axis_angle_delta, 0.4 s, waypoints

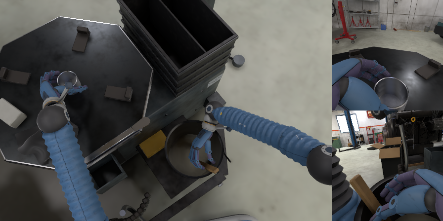R 533 53 232, -79 -12 -60, -26 95 15, 44, tips 15 12 144, 23 71 142, 6 71 142, -11 72 137. L 875 533 533, 59 -43 -69, -59 -81 0, 103, tips 15 18 141, 23 -100 142, 6 -100 142, -10 -101 137. Camera 389 277 1405, 34 -7 -94, -18 -98 1

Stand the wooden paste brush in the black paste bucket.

right position: 2.1 0.1 2.5; rotation: 0.18 0.82 0.55 0.2; gripper: 4.5; thumb: 0.0 -0.1 0.0; index: 0.0 0.0 0.0; middle: 0.0 0.0 0.0; ring: 0.0 0.0 0.0
left position: -1.3 1.2 2.0; rotation: 0.63 -0.05 -0.77 0.5; gripper: 10.3; thumb: 0.0 -0.1 0.0; index: 0.0 -0.1 0.0; middle: 0.0 0.0 0.0; ring: 0.0 0.0 0.0
